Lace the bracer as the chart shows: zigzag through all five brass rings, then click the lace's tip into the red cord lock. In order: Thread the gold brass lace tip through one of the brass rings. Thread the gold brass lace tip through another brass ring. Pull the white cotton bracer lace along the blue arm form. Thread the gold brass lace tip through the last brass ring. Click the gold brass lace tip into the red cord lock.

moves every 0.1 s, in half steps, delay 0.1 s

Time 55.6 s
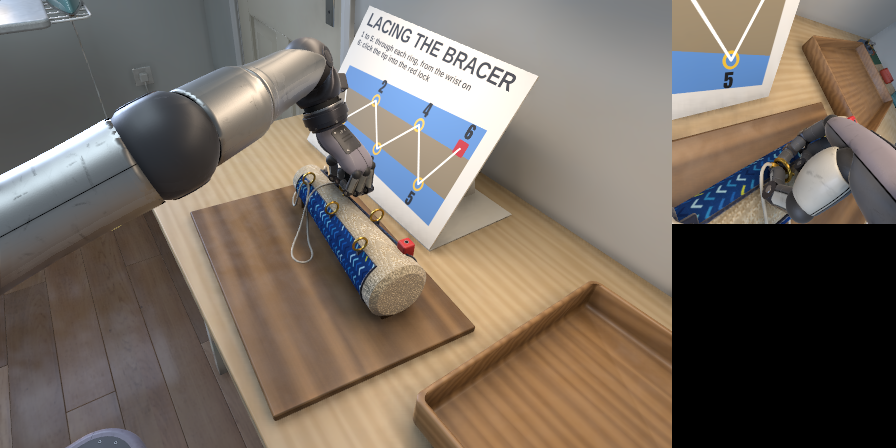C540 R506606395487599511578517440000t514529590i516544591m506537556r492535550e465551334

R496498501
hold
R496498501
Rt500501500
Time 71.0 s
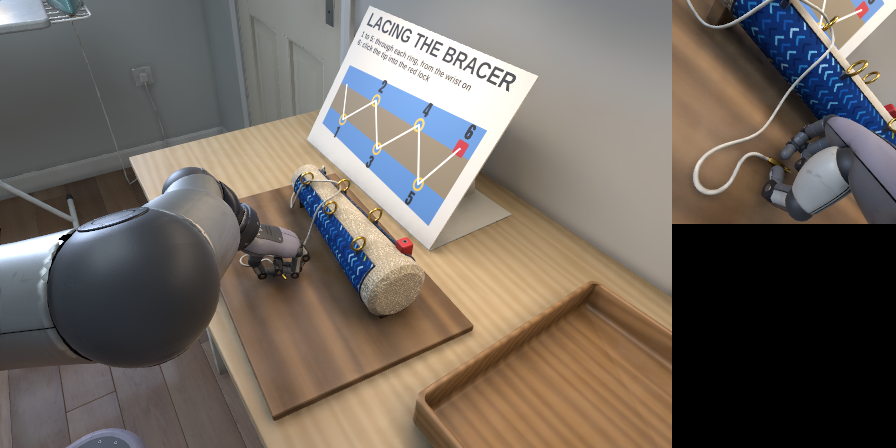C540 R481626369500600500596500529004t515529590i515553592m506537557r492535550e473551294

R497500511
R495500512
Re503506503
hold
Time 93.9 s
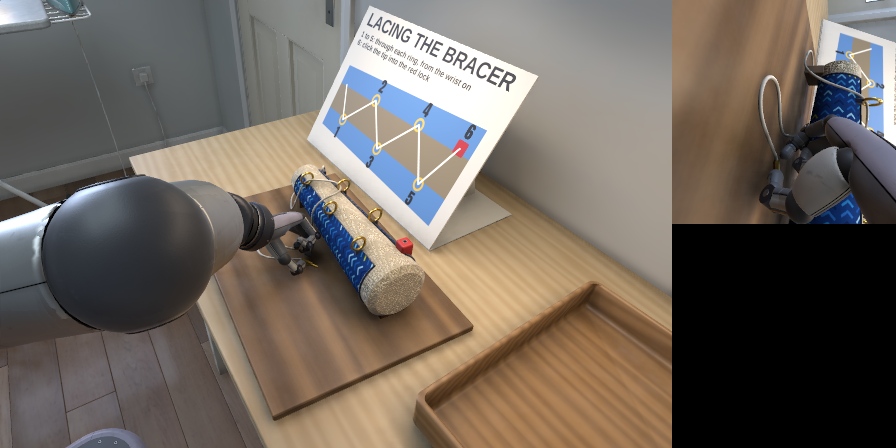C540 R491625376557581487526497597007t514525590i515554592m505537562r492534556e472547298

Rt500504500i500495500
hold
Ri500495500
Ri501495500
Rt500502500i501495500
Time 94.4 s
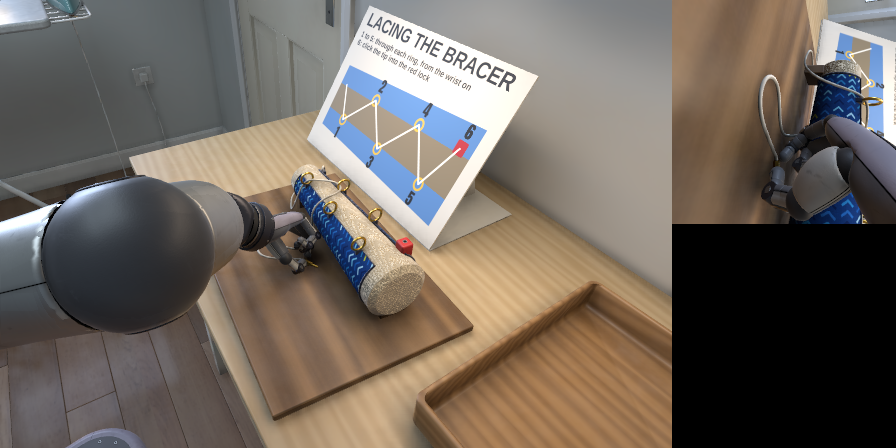C540 R491625376557581487526497597002t514529590i515550592m505537562r492534556e472547298

Rt500502500i501495500
Rt500503500i500495499
Rt500501500
Rt500501499i500498499r500500499
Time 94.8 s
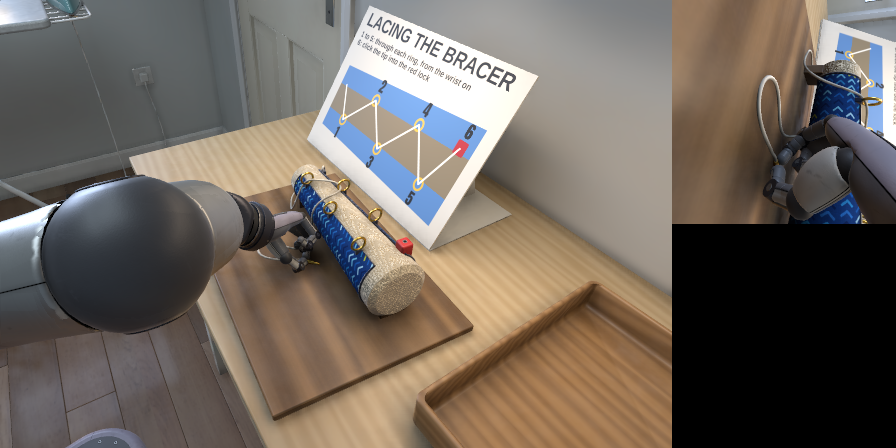C540 R491625376557581487526497597000t514531591i516545592m505537562r492534556e472547297

Rt501502498i501498498m500500497r500500497
Rt501503498i501497498
hold
Ri500497499m500500497r500500498
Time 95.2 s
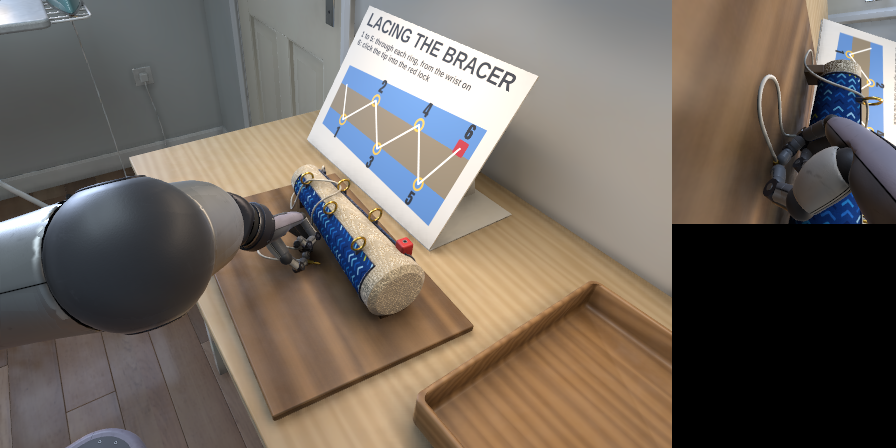C540 R492625376557581487526497597000t514531590i516545591m505537560r492534553e472547297

Rr500500498
Rm500500497r500500498
hold
hold
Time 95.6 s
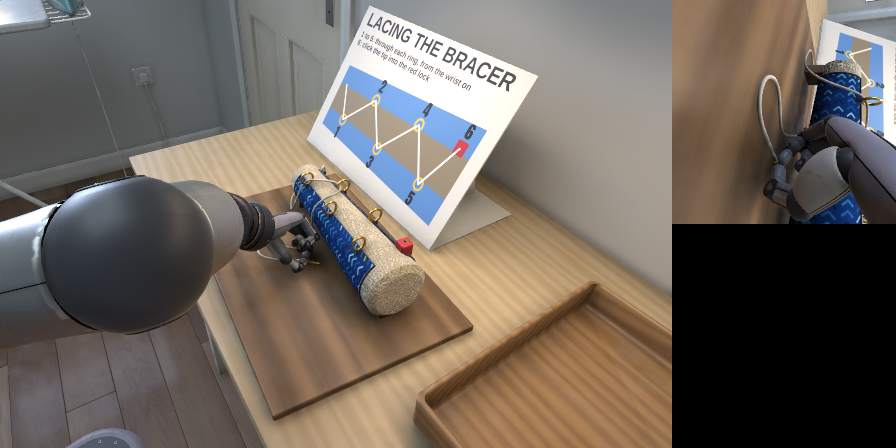C540 R491625376557581487526497597000t514531590i516545591m505537557r492534551e472547298

R493500498501504502500r500501499
R489498497499510502500
R486496494499520504500
R483496492502528506500e502500514
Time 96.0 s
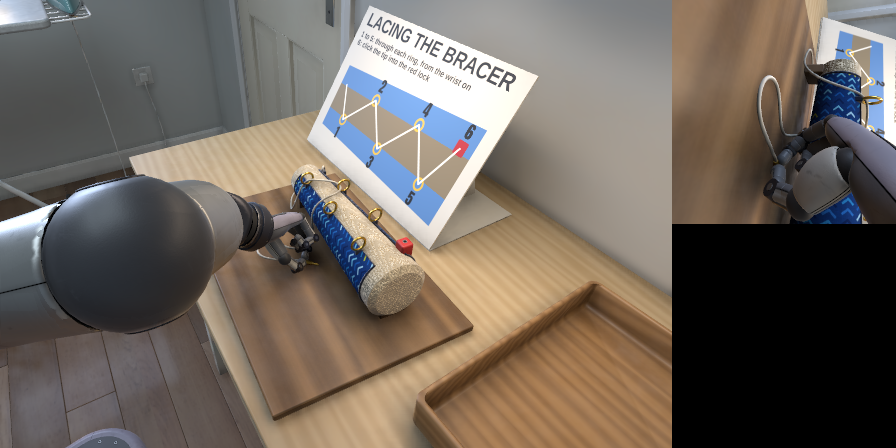C540 R491625375556582486528498596000t514531590i516545591m505537556r492535550e472547298

R482496488505534509500
R484498486505538511500i500498499m500500501
R484498486506542513500r500500501
R484498486506542513500
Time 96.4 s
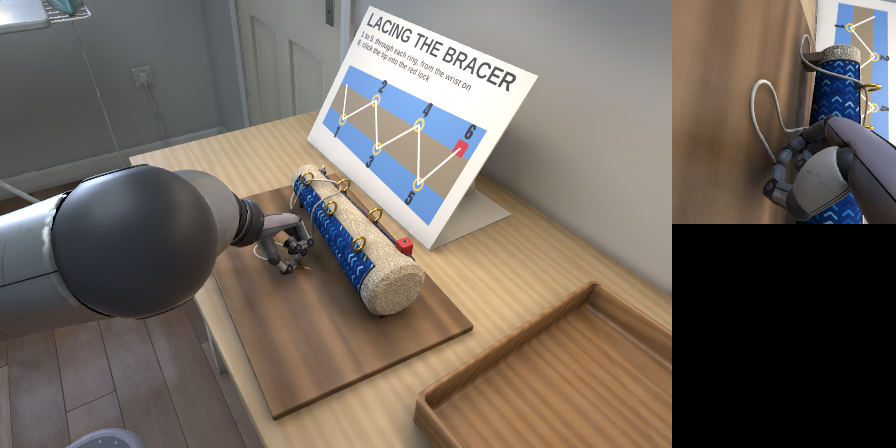C540 R488625373548585477546498589000t515531590i516545591m505537556r492535550e472547300

R486498487510540514500
R491500488515538517500
R493500489519536517500
R493500489522534519500
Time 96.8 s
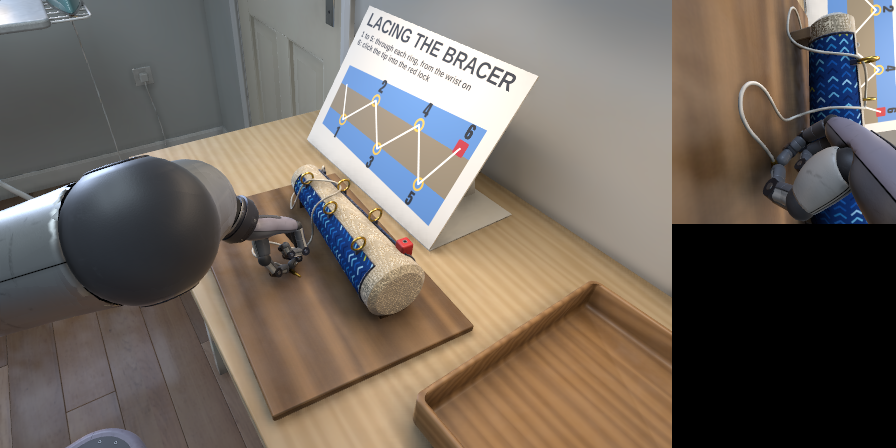C540 R485625370533590472567498574000t515531590i516545591m505537557r492535551e472547302

R495500489526532518500e506520467
R495500491528530519500e505524459
R495502491528530519500
R495502491526530520500
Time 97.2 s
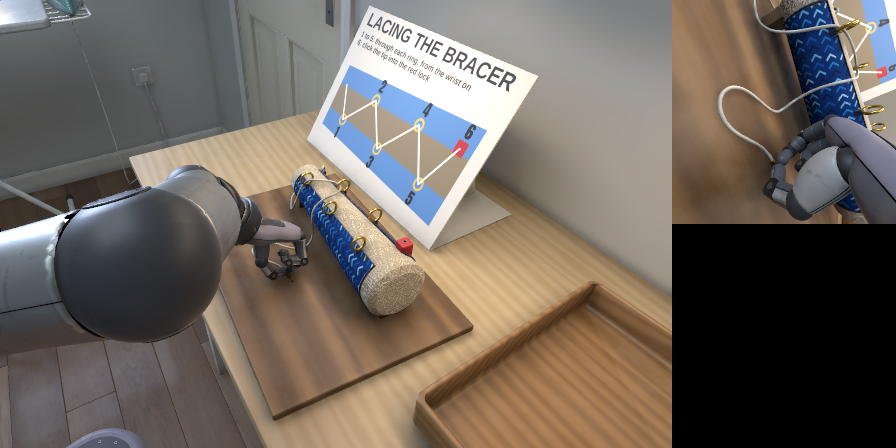C540 R484625369517597481581497558000t515531590i516545591m505537557r492535551e473550296

R495504491523526516500t500501500
R496504493523524515500
R496504493517518510500t500502500
R496504495510512508500i501497499r500500499
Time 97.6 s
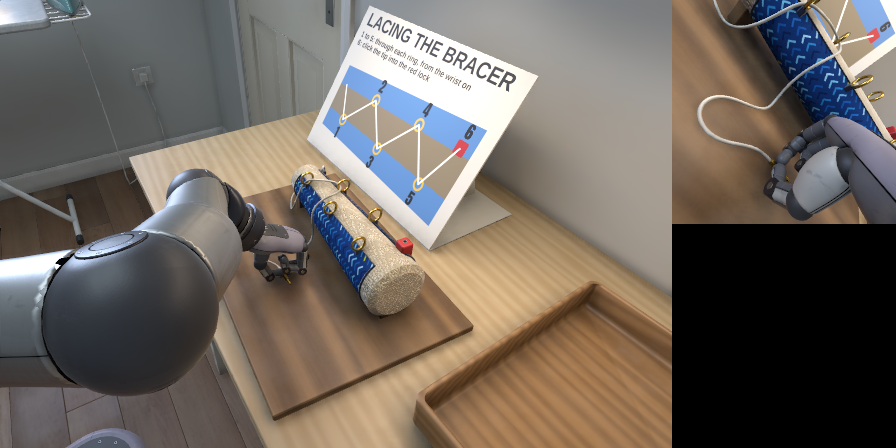C540 R483625368504600495590499543000t515532590i516545591m505537557r492535551e473553290

R497504497505506505500m500500499
hold
Rt500502499i500497499
hold
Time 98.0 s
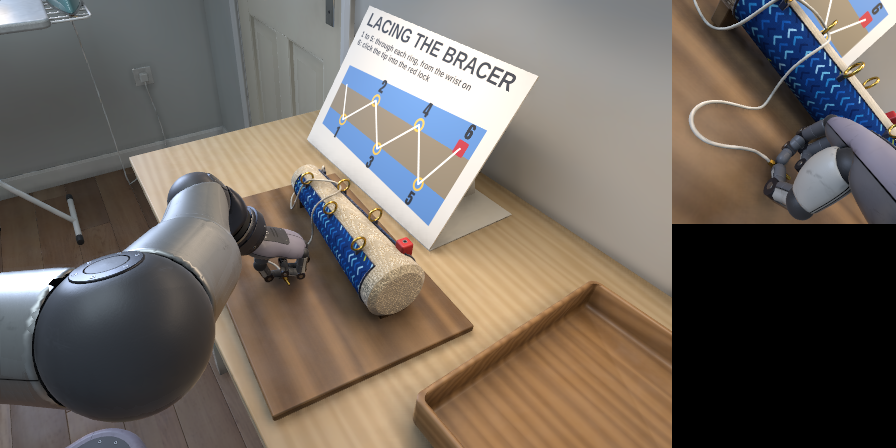C540 R483625367500600501593500537000t515532590i516545591m505537556r492535550e473554288

hold
R498502499t500501500i500498500
R498500499t501500500i501500500
Rt500499500i500502500
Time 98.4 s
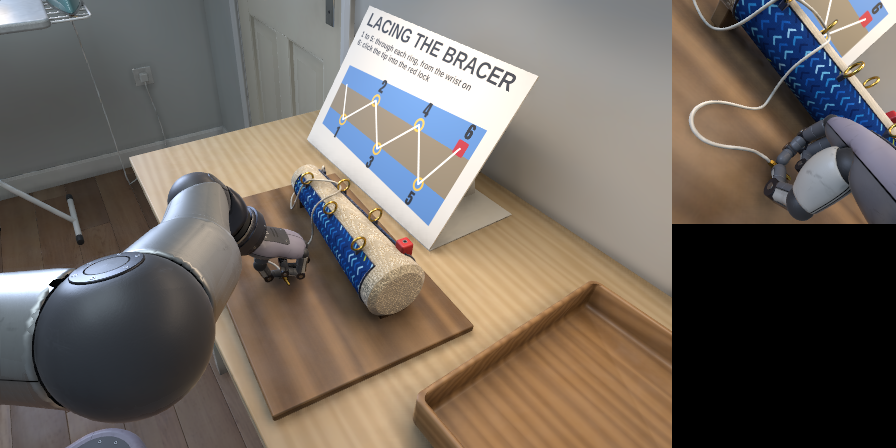C540 R483625367500600501593500537000t514531590i516545591m505537556r492535550e473554288

Rt500497500i500503500
Rt500495500i500504500
Rt500497500i499505500m500500503r500499502
Rm500500505r500499504
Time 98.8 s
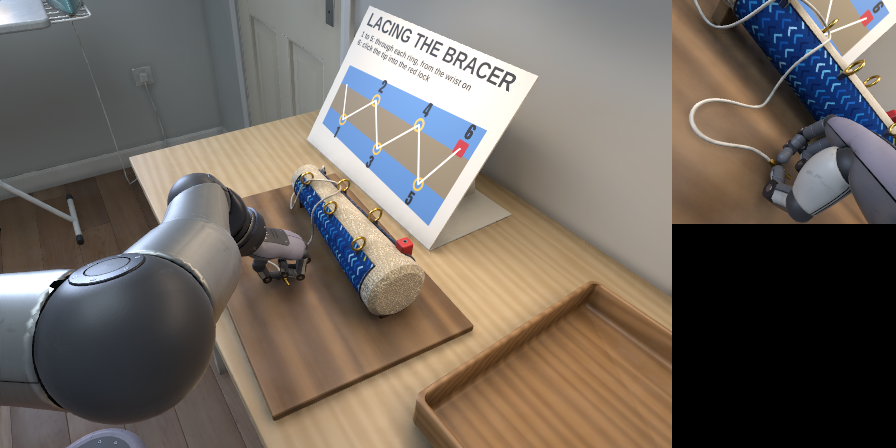C540 R483626367500600500593500537001t515529590i516548591m505537556r492535550e473554288

R499500502m500500505r500499504
R497502503r500500503
R497502503m500500502r500500502
hold
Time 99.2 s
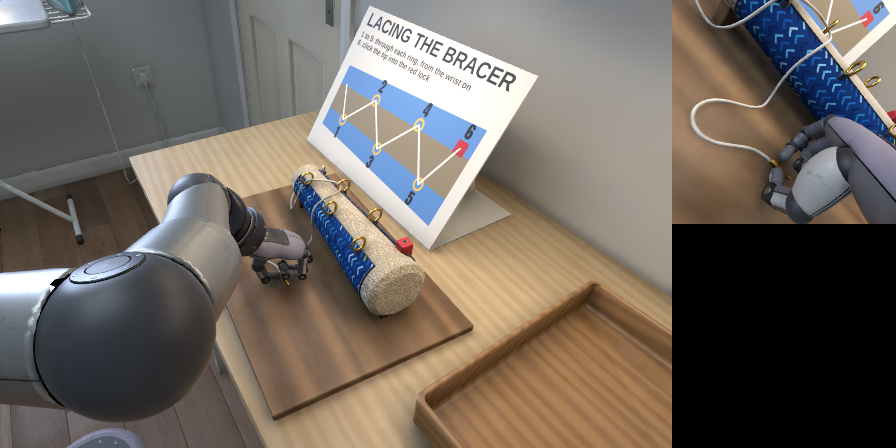C540 R483626367500600500593500538004t514527590i515552591m505536561r492534554e473554288

R499500502
hold
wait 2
R494500502t500504501i500496501
R492500502
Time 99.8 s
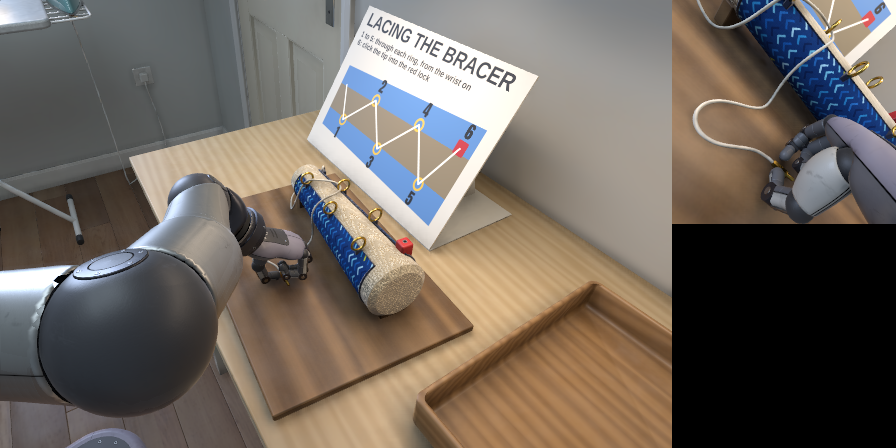C540 R483626368500600500593500538004t514527590i515551591m505536562r492534555e473554289

R492500502t500504500i500495500
Rt500503500i501495500
Rt500503500i501495500
Rt500499500i500499500
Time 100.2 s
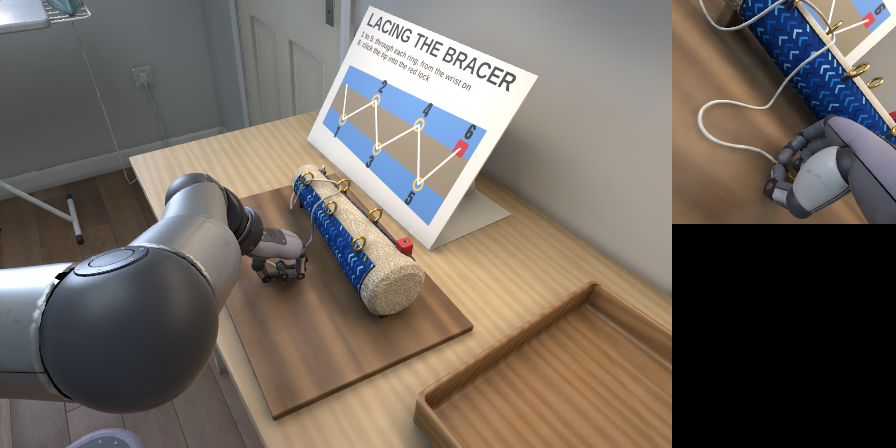C540 R482626368500600500593500537000t514532591i516546592m505536562r492534555e473554289

Rt500501498i500498498m500500499r500500499
Rt500502498m500500498r500500498
Rt501504498i501497498m500500497r500500497
Rt501503499m500500497
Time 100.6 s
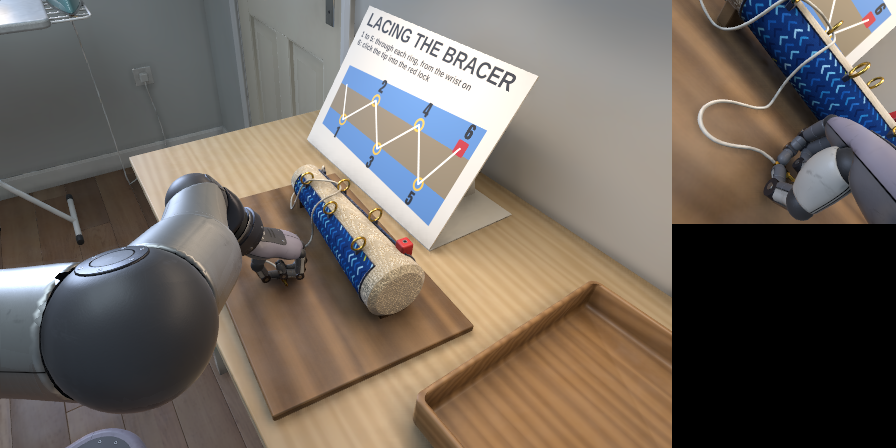C540 R482626368500600500593500538000t514531590i516545591m505536560r492534554e473554289

Ri500497499m500500497r500500498
Rr500500498
R498492501m500500498r500501498
R498484501
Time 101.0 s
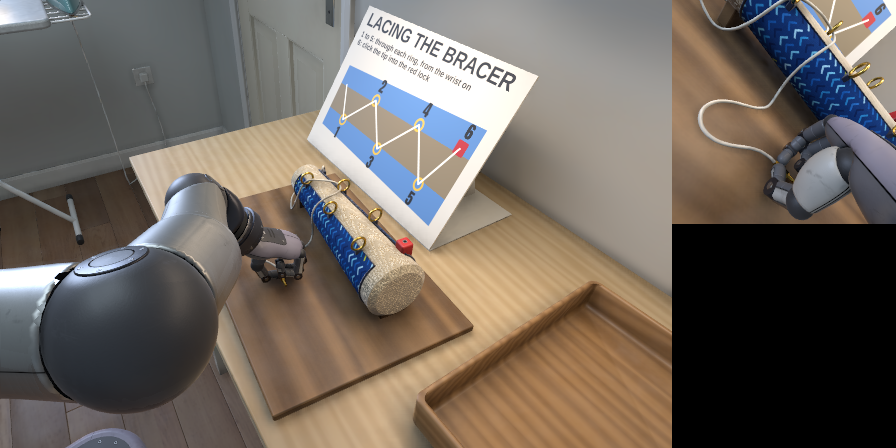C540 R482626368500600500593500538000t515532590i516545591m505536557r492534551e473554289

R498470501499500498500
R499456502501502496500
R499434502502504491500
R501414502505506486500
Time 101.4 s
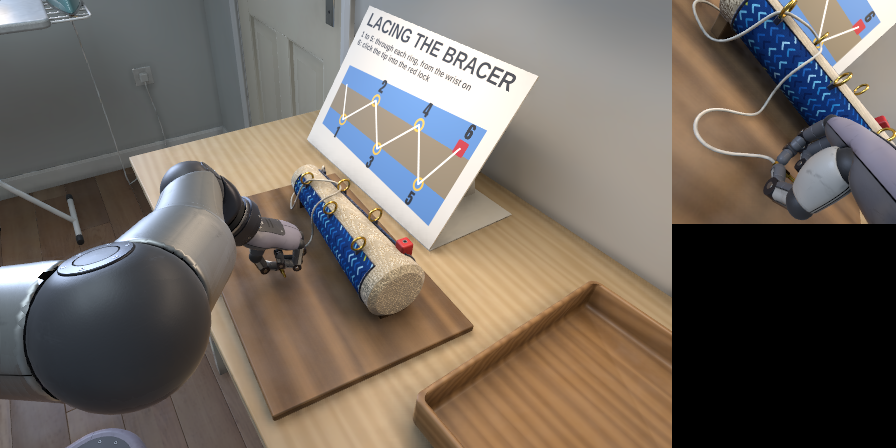C540 R482621368501600501593499537000t515532590i516545592m505536556r492535550e472552288

R512400507507506479500e488472487
R525396514509508473500e490474492
R539406522510508468500
R544422525511508466500
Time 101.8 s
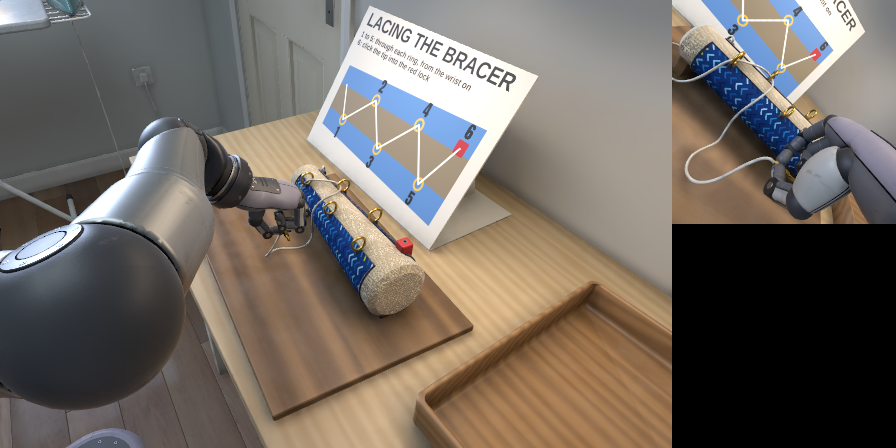C540 R485603370515599505593484532000t515532590i516545592m505536556r492535550e470547286

R539444522509506471500
R530460517506504478500
R517478510505502486500
hold
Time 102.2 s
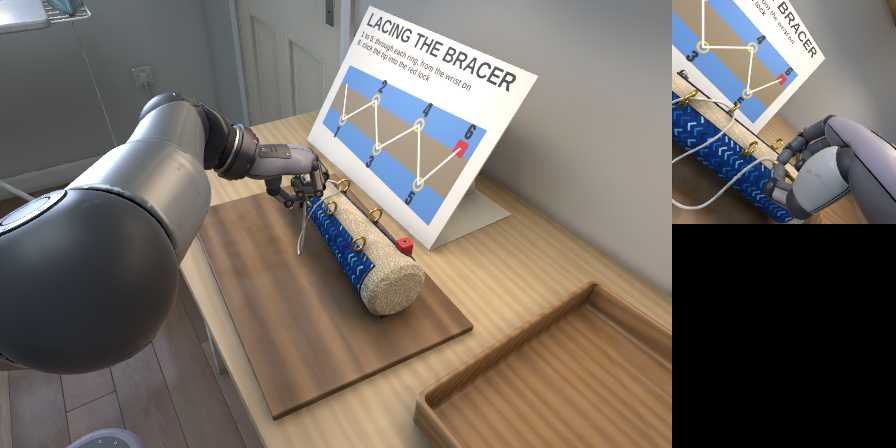C540 R493593373531595510590467528000t515532590i516545592m505536556r492535550e469544289

hold
hold
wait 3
R498504515503500497500
R498510530509498493500
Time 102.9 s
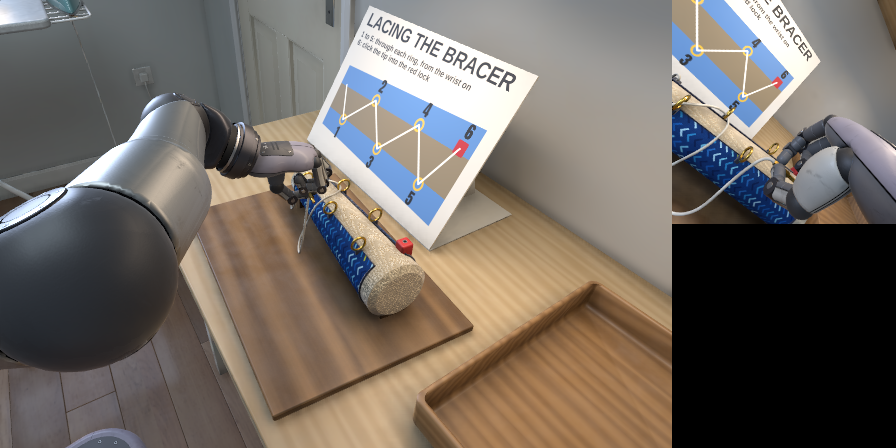C540 R494593374533594510590466528000t515532590i516545592m505536556r492535550e469543289

R499520550513498488500
R500526560517498485500
R508532558515498486500
R513534546511498489500
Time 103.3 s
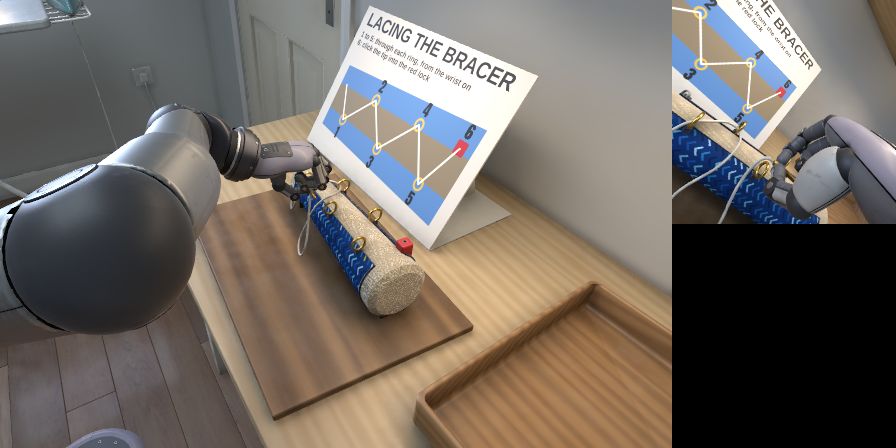C540 R494596381538591517587459526000t515532590i516545592m505536556r492535550e470544296

R518532528
R516526514
R510516506
hold
